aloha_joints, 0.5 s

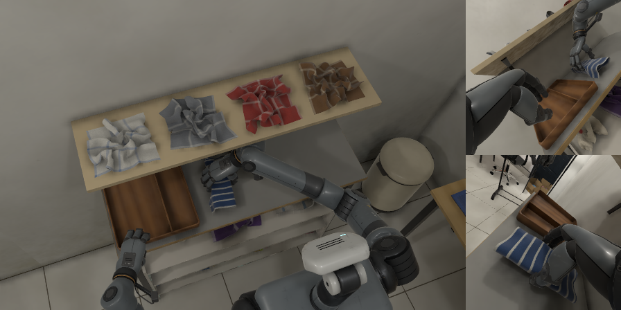R joints 44 19 -41 87 64 -72 -32, 566 64 53, 0 3 -100, 11 99 3, 68, tips 17 3 124, 27 88 125, 6 87 125, -16 85 121. L joints -66 73 25 130 3 11 59, 412 362 143, 46 -22 -86, -79 35 -51, 26, tips 17 -25 123, 25 -67 124, 6 -68 124, -14 -68 121. Torso joints 575. Base. Camera -73 291 1501, 44 -19 -88, -34 -94 3
[-1.154, 1.275, 0.434, 2.260, 0.061, 0.194, 1.029, 0.27, 0.017, -0.025, 0.123, 0.025, -0.067, 0.124, 0.006, -0.068, 0.124, -0.014, -0.068, 0.121, 0.763, 0.329, -0.709, 1.525, 1.125, -1.256, -0.564, 0.71, 0.017, 0.003, 0.124, 0.027, 0.088, 0.125, 0.006, 0.087, 0.125, -0.016, 0.085, 0.121, 0.575, 0.000, 0.000, 0.000]

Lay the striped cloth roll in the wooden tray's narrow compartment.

[-1.154, 1.275, 0.435, 2.260, 0.061, 0.194, 1.029, 0.27, 0.017, -0.025, 0.123, 0.025, -0.067, 0.124, 0.006, -0.067, 0.124, -0.014, -0.068, 0.121, 0.805, 0.295, -0.720, 1.462, 1.157, -1.265, -0.619, 0.56, 0.017, 0.011, 0.124, 0.027, 0.085, 0.125, 0.006, 0.085, 0.125, -0.016, 0.082, 0.121, 0.575, 0.000, 0.000, 0.001]
